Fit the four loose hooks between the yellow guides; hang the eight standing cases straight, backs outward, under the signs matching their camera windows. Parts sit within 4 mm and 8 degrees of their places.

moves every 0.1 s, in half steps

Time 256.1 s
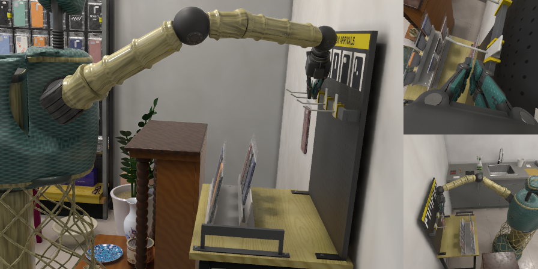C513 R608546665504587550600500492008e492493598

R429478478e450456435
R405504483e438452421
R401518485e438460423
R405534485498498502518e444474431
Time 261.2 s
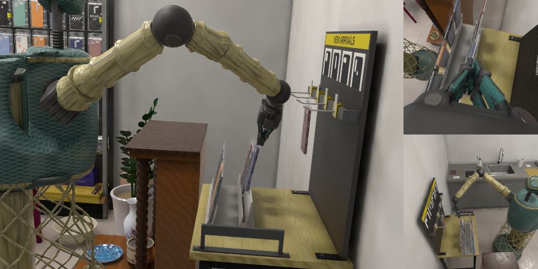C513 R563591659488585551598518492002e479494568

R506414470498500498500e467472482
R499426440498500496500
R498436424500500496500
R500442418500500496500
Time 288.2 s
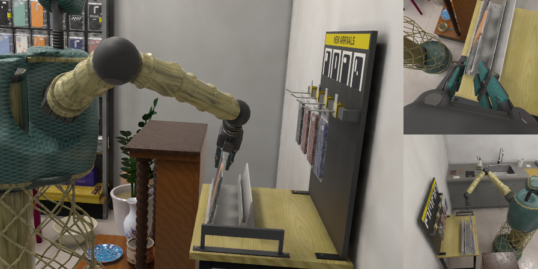C513 R526610628488586550598518493026e448516522

R509540522
R499532518
R497522514
R499510510
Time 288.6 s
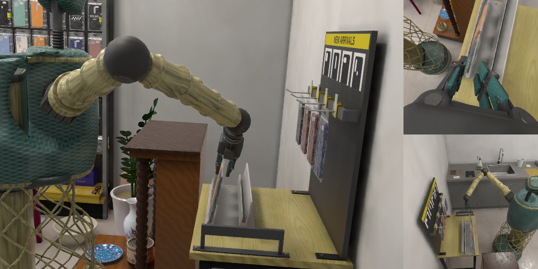C513 R526616631488586550598518493026e454515526

hold
hold
R498500500500500500474
hold
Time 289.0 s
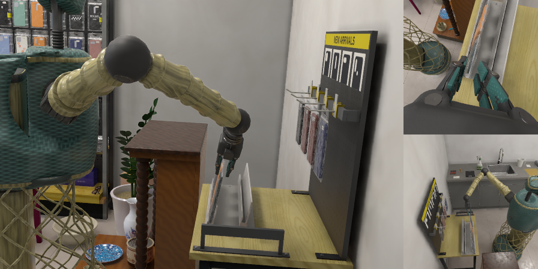C513 R526616632488586550598518493020e455515527

hold
hold
R500494502e498508494
R502482502e494506492
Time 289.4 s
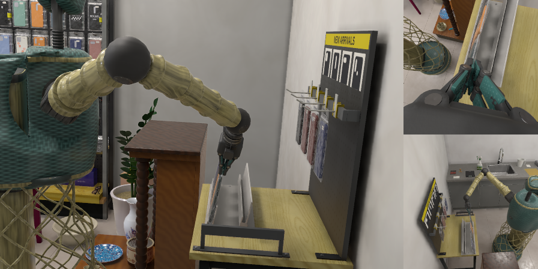C513 R526616632488586550598518493002e455516526

R506466500e492492498
R508442500e486482499
R510422501e484476501
R514408501e482472501
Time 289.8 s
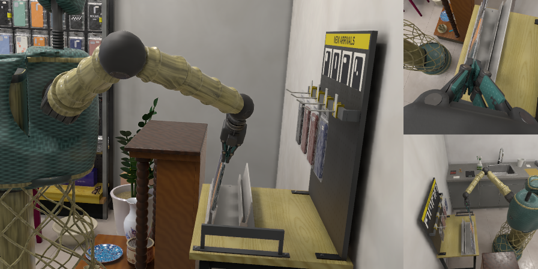C513 R528601631489586550598517493002e452513526

R524406501500500500500e488472507
R548416499500500498500e505470520
R570426500500500496500e522470531
R578434502500500494500e528472535
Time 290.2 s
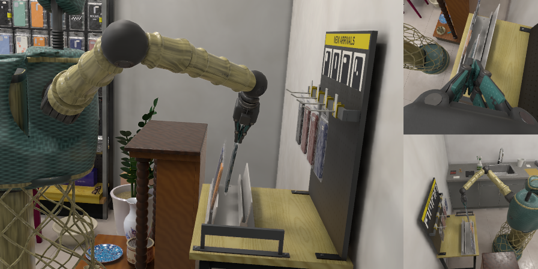C513 R540583631490586550598516493002e452506530

R580434502500500492500e528472537
R580434502499500490500e528472539
R578434504499502490500e526474539
R580434506499502488500e528476541
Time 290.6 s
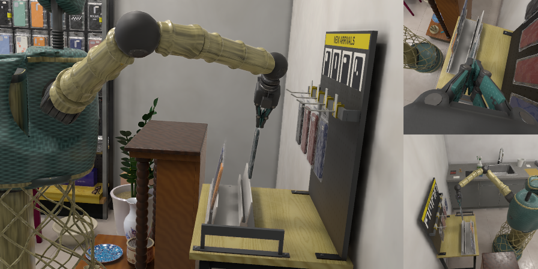C513 R558569631496586550599509492002e459500538

R581434508499500488500e530476544
R581436510499500490500e535478548
R577438510500500492500e535482550
R573444510500502492500e535486550
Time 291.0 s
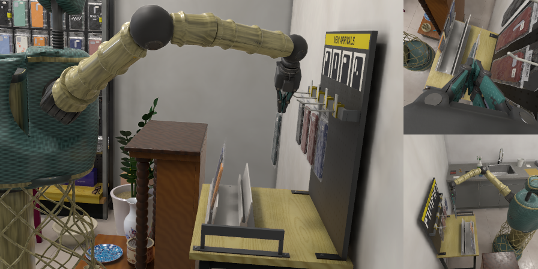C513 R574557633501587550600503493002e467495549

R563454509
R544470506500500496500
R524484505
hold
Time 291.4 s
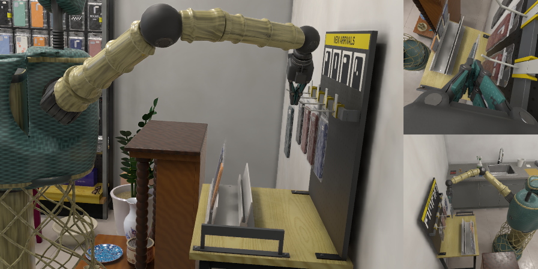C513 R585549634503587550600501493002e472494557

R500498502
hold
hold
R506500500
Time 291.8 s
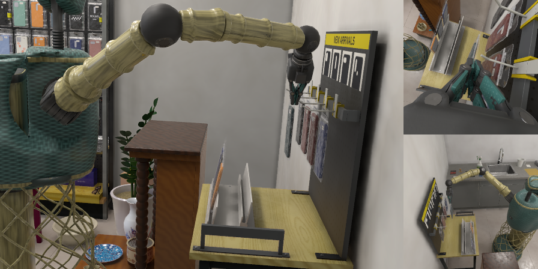C513 R585549634503587550600500493002e472494558

R516500499
R524506501
R528512500
R532516498
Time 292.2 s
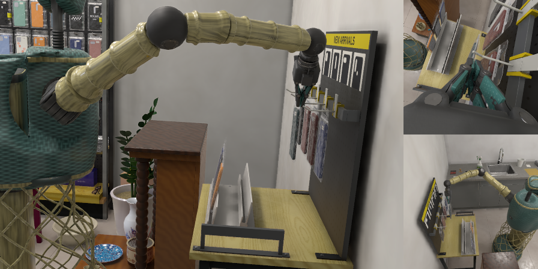C513 R590551634503587550600501493002e476495561

R534516498
R538512500e527520521
R540506500
R528506498
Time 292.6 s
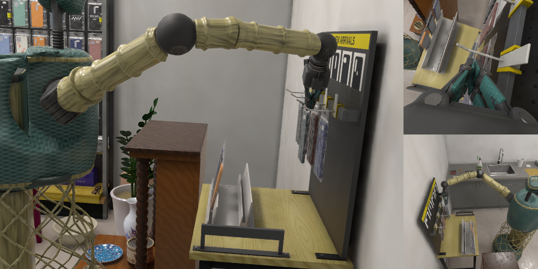C513 R598554633503587550600501493002e482499567

R514504501
R504498502
R500496502500502498510
R498498502500500500503
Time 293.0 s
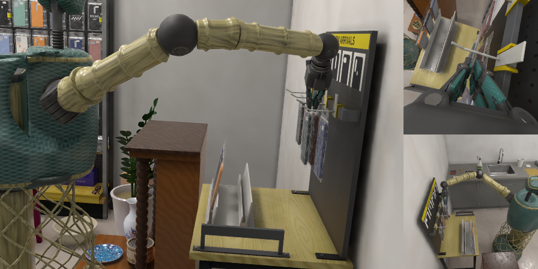C513 R601554633504587550600500492016e483500568

R498500500500500500500
hold
hold
R498496502496500500500
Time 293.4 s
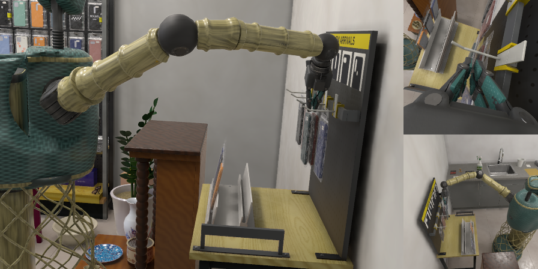C513 R601554633504587549600500492008e483500568

R498492504490500501500
R498488506482500501500
R498484508474500501500
R499480510468500504500
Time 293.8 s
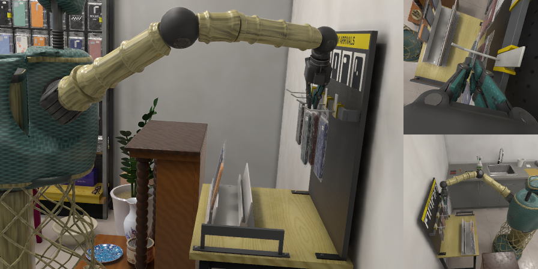C513 R601552633503593536600500492008e484495575

R501480510466500504500
R501480510464500502500
R497480514468500502500e505472564
R484484533478500501500e498476542
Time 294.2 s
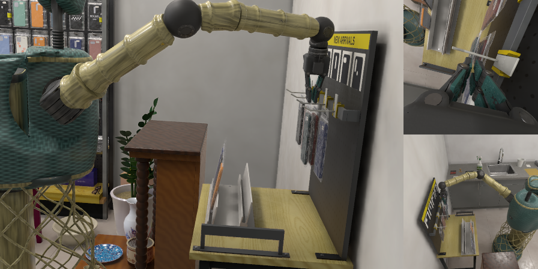C513 R600548635501599515600500492008e485487589

R473496548490500501500
R474508543
R486520529
R497522514
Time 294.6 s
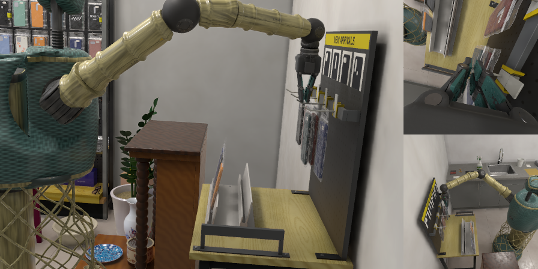C513 R596550644501599510600500492008e484484593

R504520506
R506510502
R506502500
R506498502
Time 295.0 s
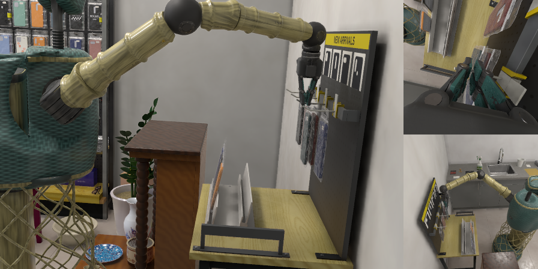C513 R597552644501599510600500492008e485485593

R506498502
hold
R502498500
hold
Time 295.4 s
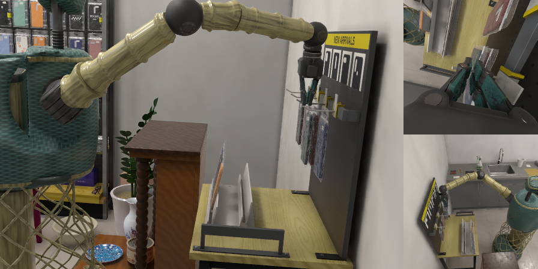C513 R598552644501599510600500492008e486486594

hold
hold
hold
R502500502
hold
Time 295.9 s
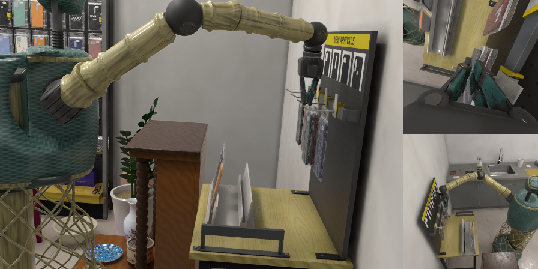C513 R599552644501599510600500492008e486486595

R502500502
hold
hold
hold
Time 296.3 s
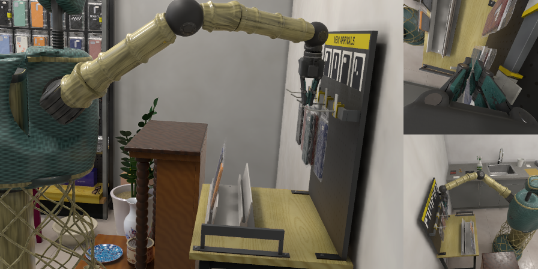C513 R599552644501599510600500492008e486486595

R494486500
R484472499
R460460498502500500500e471474474
R436456499504500502500e455466454
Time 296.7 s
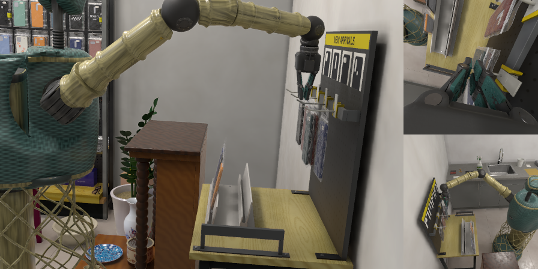C513 R593546644501599511600500492008e483483592

R412468499506500502500e443462437
R398490502508500502500e434466425
R394512502510500503500e436478419
R398528504512500505518e444492419
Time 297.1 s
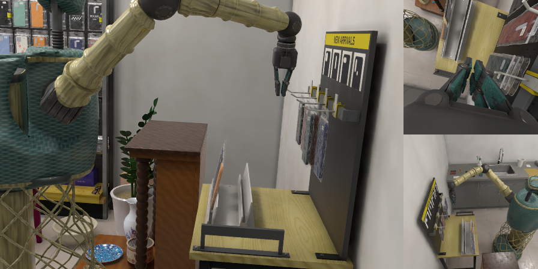C513 R571545644500598518600502492008e469476577

R402542503514502505500e450504419
R408552505516502505500e456516420
R412562507518500505500e464526422
R416568509518500505500e472536425
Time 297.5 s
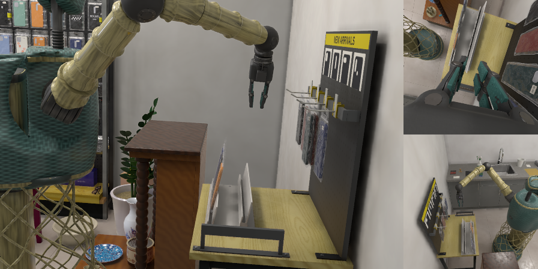C513 R551558645497595530600505492026e459478559

R420574510518500505500e476542431
R426576510518500505500e483544437
R431580514516502505500e489546443
R433582516516502505500
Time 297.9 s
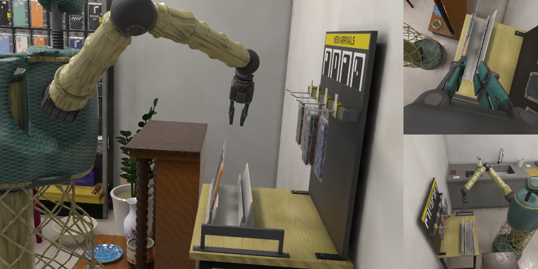C513 R535575648495591542599509491026e455487545

R433584518514500503500
R437582519510500503500e498538470
R439576523508500504500e505534478
R447566523508500502500
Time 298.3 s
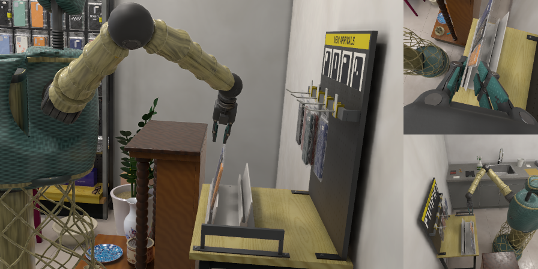C513 R521593652493587549599512492026e455495539

R461548516
R475530511502500502500
R488512507
R496502502
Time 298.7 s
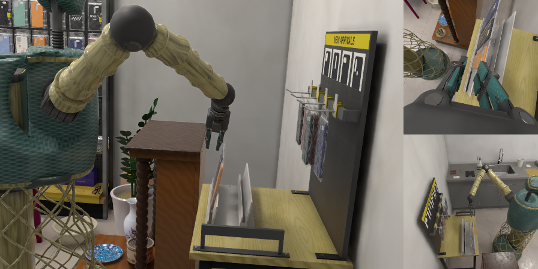C513 R517598654493586550599513492026e456497538

hold
hold
hold
hold
R506506504
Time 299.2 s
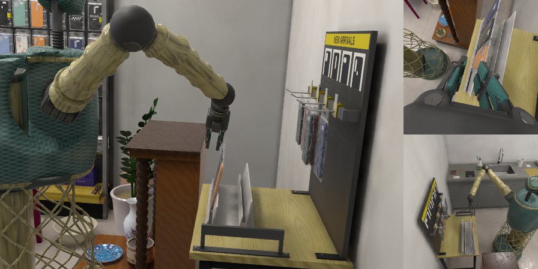C513 R517598654493586550599513492026e456497538

R516514505
R531526510500500504500e533520514
R543536516502500506500
R545544518502500506500
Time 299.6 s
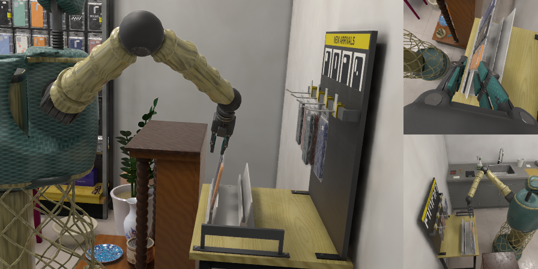C513 R523604656490586551598516493026e463500542

R541544518500500504500
R523542521
R507538524e531514522
R499528520
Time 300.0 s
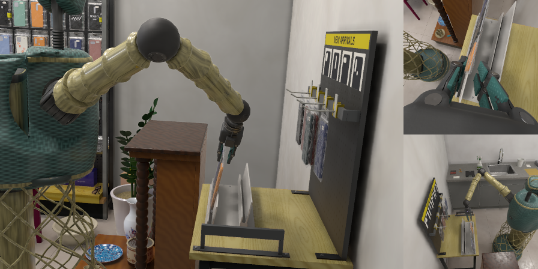C513 R529613661488585551598518493026e472504549

R497520512
R498510506
hold
R498498502
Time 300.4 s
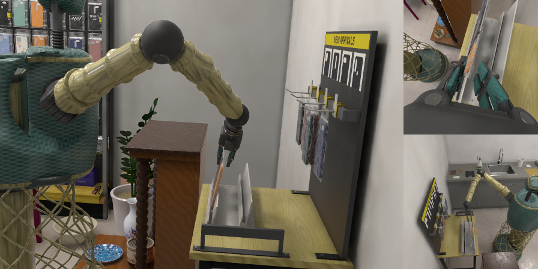C513 R529616662489585551598518493026e474505550

R498498502500500500474
hold
hold
hold
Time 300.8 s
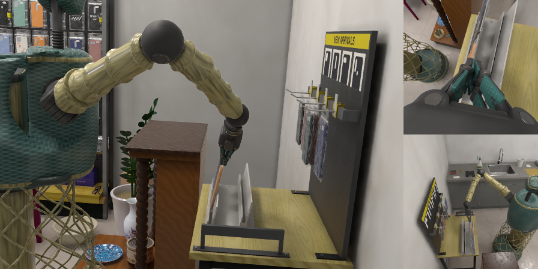C513 R528616663488585551598518493001e474504550

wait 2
R500498500
R502488500
R504474500
R506452502
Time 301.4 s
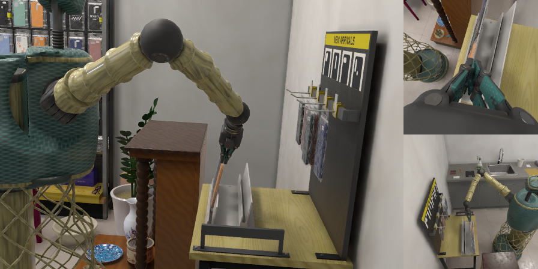C513 R529614662489585551598518493002e473503550

R508430502e480480493
R510414501e475478489
R516408501e476476493
R540418504e493480510
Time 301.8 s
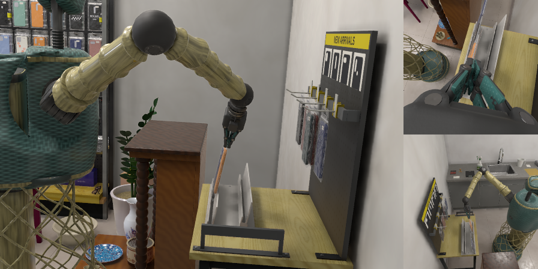C513 R532596662489585551598517493002e468498548

R567432512500500498500e513486527
R581446522500500496500e526486541
R584450530500500496500e533488548
R576450536500502494500e533488552
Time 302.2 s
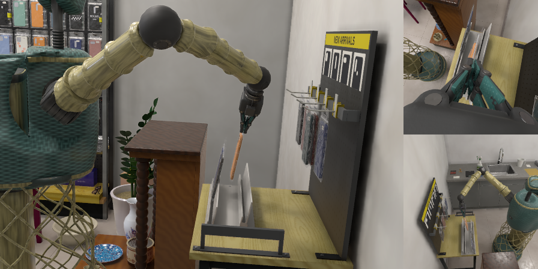C513 R548582666490586550598516493002e473495557

R572448542500502492500e531486556
R571448550499500490500e531486560
R569450554499500490500
R567450558500502492500
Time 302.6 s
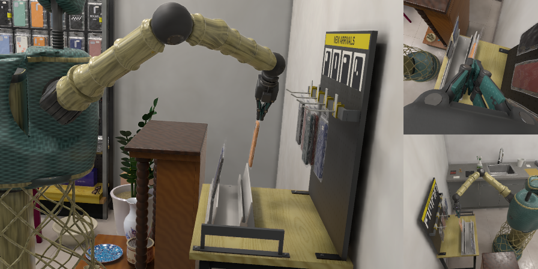C513 R562572675494587550599511493002e480492571

R561450563502500492500
R558450567501500490500e528492569
R556452569499502490500e526494571
R552452571500502492500e526494577
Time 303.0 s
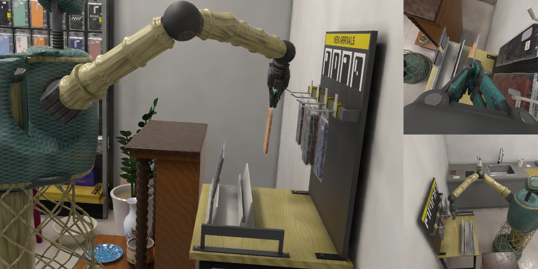C513 R578560691500587550600504492002e486489587

R548454574500500494500e524498579
R544458570e522502575
R537464562500500496500
R528474545
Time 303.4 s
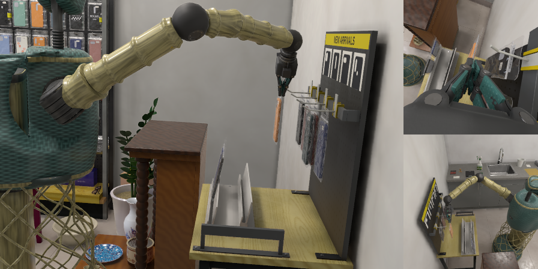C513 R588551706502587549600501493002e491490604

R517486527
R507494512502502498500
hold
hold
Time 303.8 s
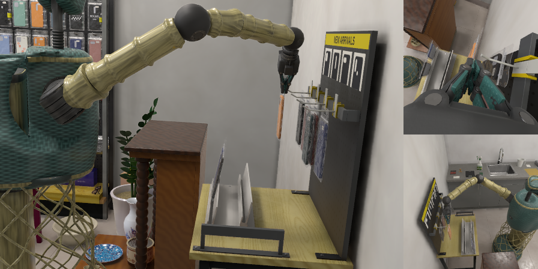C513 R590549709504587550600500492002e492490608

hold
R508500500
R518500497
R524506497
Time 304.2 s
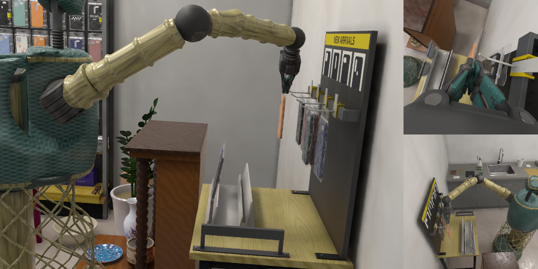C513 R592549709504587550600500492002e493491609

R528514498
R532518500
R536516500
R538514498
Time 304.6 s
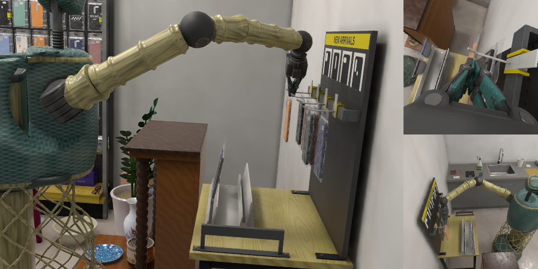C513 R599553708503587549600501492002e497496614

R538506498e521532523
R528504498
R518504499
hold
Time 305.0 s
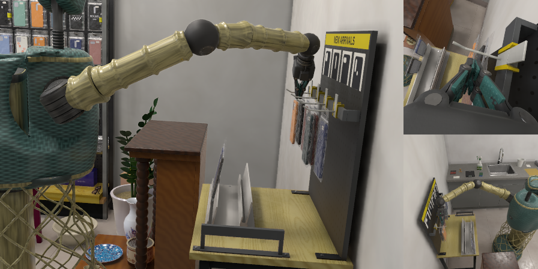C513 R606554708503587550600501492002e500501618

R500498500500500500510
R498498500500500500503
hold
R500498502496500500500
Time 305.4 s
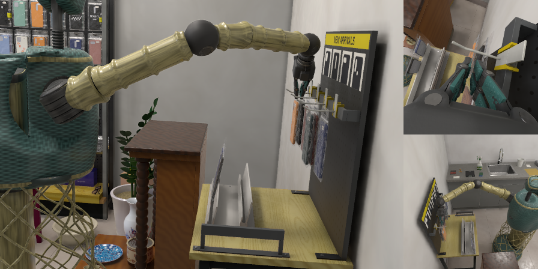C513 R606554708504587550600500492008e500502618

R500494502490500501500
R498488506480500501500
R498484508470500502500
R499478510466500502500
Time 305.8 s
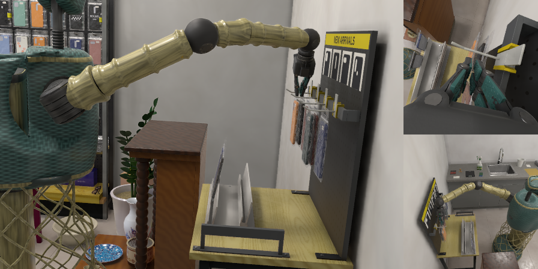C513 R606552708503593537600500492008e500500628

R499478510464500502500
R497480514464500502500
R491484523468500502500
R480492539480500503500
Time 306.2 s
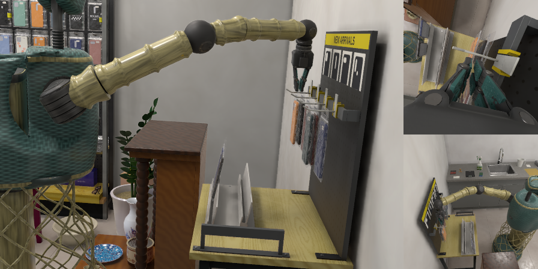C513 R606547711501599513600500492008e498501648

R473500550
R480514537
R491526519
R502524506
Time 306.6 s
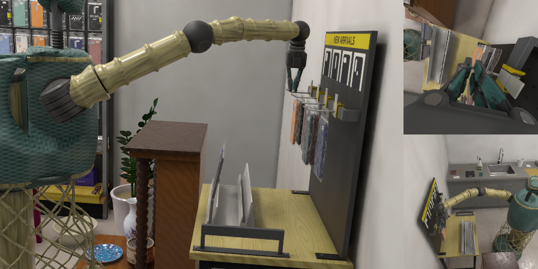C513 R601549719500600510600500492008e497501654

R508512502
R508504502
R506500500
R506498500
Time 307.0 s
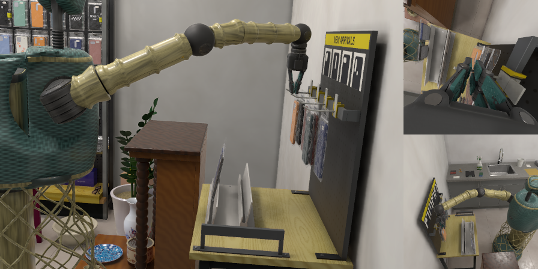C513 R603552720500599510600501492008e498504655

R508500500
hold
hold
hold
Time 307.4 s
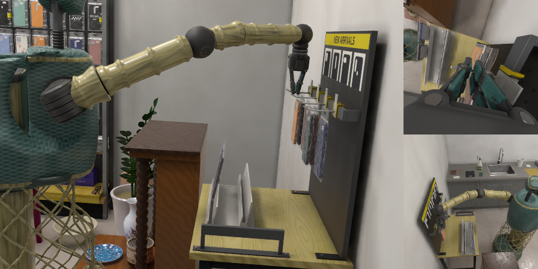C513 R604552719500599510600501492008e499506657

hold
hold
hold
R500500500
